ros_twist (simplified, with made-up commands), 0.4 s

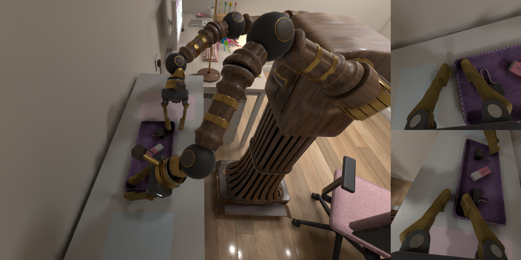R 551 226 1073, -3 77 -63, 100 3 0, 24. L 636 445 1074, 76 3 -64, 3 -100 0, 24. Camera 488 632 1530, -1 -65 -76, -100 -3 4

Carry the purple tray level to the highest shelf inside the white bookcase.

right_twist: {linear: {x: 0.002, y: -0.001, z: -0.002}, angular: {x: 0.01, y: 0.00, z: 0.01}}
right_gripper: {position: 0.000}
left_twist: {linear: {x: 0.000, y: -0.001, z: -0.001}, angular: {x: 0.00, y: 0.00, z: 0.01}}
left_gripper: {position: 0.000}
